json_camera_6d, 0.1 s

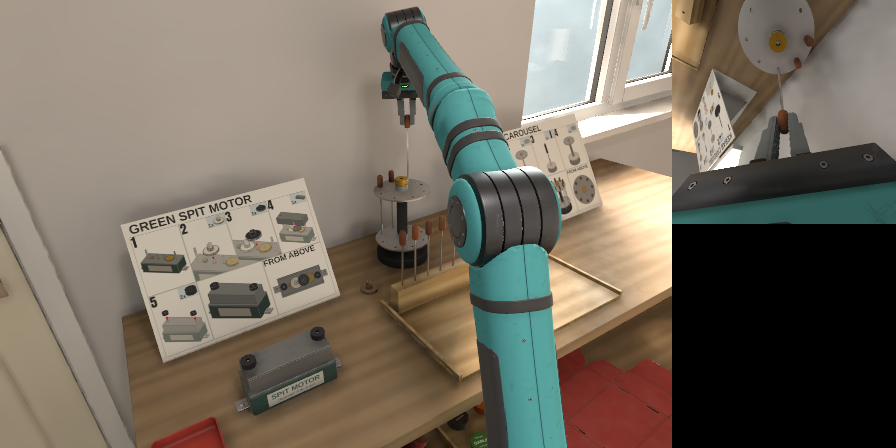R 179 -263 1101, 15 67 73, -97 -2 22, 14. Base. Camera 651, -8 -89 -46
{"arm": {"position": [0.179, -0.263, 1.101], "rotation": [-0.164, 0.744, -0.647, -0.974, -0.020, 0.225], "gripper": 0.014}, "base": [0.000, 0.000, 0.000]}

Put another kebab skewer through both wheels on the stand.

{"arm": {"position": [0.183, -0.219, 1.122], "rotation": [-0.165, 0.745, -0.647, -0.974, -0.021, 0.225], "gripper": 0.000}, "base": [0.000, 0.000, 0.000]}
